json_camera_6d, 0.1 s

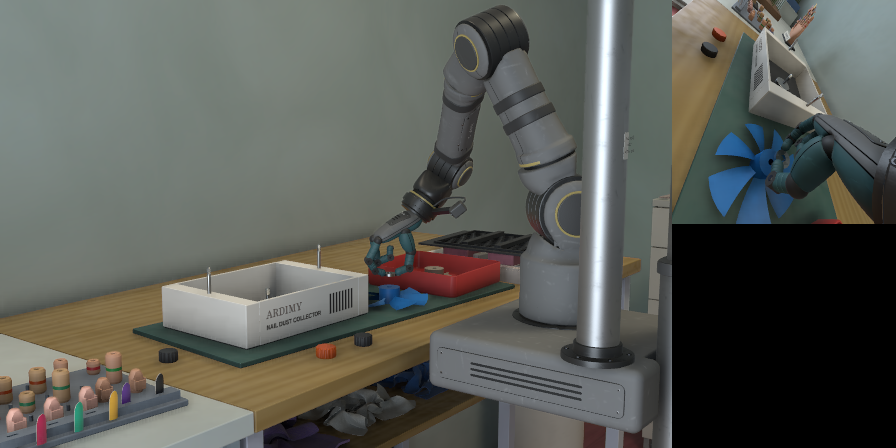R 91 90 1576, -2 99 15, -98 1 -22, 9, tips 15 24 91, 16 53 92, 6 38 52. Base. Camera 385, -1 -99 -15
{"arm": {"position": [0.091, 0.090, 1.576], "rotation": [0.218, 0.148, -0.965, -0.976, 0.011, -0.219], "gripper": 0.009, "thumb": [0.015, 0.024, 0.091], "index": [0.016, 0.053, 0.092], "middle": [0.006, 0.038, 0.052]}, "base": [0.000, 0.000, 0.000]}

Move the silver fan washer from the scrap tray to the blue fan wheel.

{"arm": {"position": [0.091, 0.100, 1.577], "rotation": [0.217, 0.149, -0.965, -0.976, 0.011, -0.218], "gripper": 0.000, "thumb": [0.015, 0.033, 0.087], "index": [0.017, 0.044, 0.087], "middle": [0.006, 0.037, 0.053]}, "base": [0.000, 0.000, 0.000]}
